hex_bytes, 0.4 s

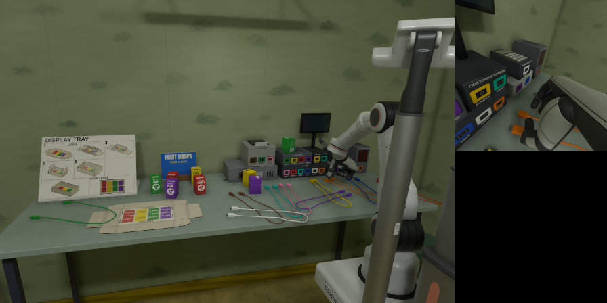R 596 543 1426, -14 91 40, 89 -6 45, 14, tips 24 41 155, 25 92 156, 9 62 106, -14 57 94, -30 56 85. Base. Camera 1391, 0 27 96, 100 -1 0

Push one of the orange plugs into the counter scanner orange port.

8108369488018057C8E60800800800800800800800800800800800800800800800800800800
